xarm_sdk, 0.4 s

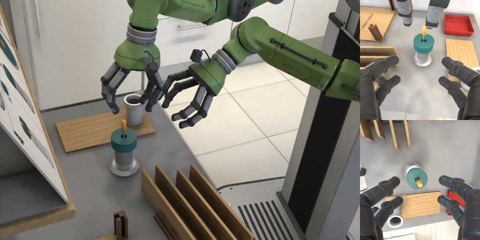R 555 129 203, 17 12 -98, 97 16 19, 60, tips 18 -38 147, 18 37 147, -18 37 147, -18 -37 147. L 450 101 151, 78 21 -59, 26 -97 0, 66, tips 18 41 146, 18 -41 147, -18 -41 147, -18 41 147. Camera 708 989 865, -23 -74 -63, -97 25 6
right.set_servo_cartesian([554.6, 128.7, 203.3, 169.2, -5.0, 100.0])
right.set_gripper_position(404)
right.move_thumb(18.4, -38.5, 146.8)
right.move_index(18.4, 37.5, 146.7)
right.move_middle(-18.4, 37.5, 146.7)
right.move_ring(-18.4, -37.5, 146.7)
left.set_servo_cartesian([450.1, 101.4, 150.6, -180.0, -53.9, 14.9])
left.set_gripper_position(445)
left.move_thumb(18.4, 41.3, 146.5)
left.move_index(18.4, -40.8, 146.8)
left.move_middle(-18.4, -40.8, 146.8)
left.move_ring(-18.4, 40.8, 146.8)

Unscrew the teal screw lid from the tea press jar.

right.set_servo_cartesian([554.3, 128.1, 189.5, 169.2, -5.0, 100.0])
right.set_gripper_position(406)
right.move_thumb(18.4, -38.4, 146.8)
right.move_index(18.4, 37.5, 146.8)
right.move_middle(-18.4, 37.5, 146.8)
right.move_ring(-18.4, -37.6, 146.8)
left.set_servo_cartesian([449.5, 100.7, 137.6, -180.0, -53.9, 14.9])
left.set_gripper_position(446)
left.move_thumb(18.4, 41.2, 146.4)
left.move_index(18.4, -41.1, 146.9)
left.move_middle(-18.4, -41.1, 146.9)
left.move_ring(-18.4, 41.1, 146.9)
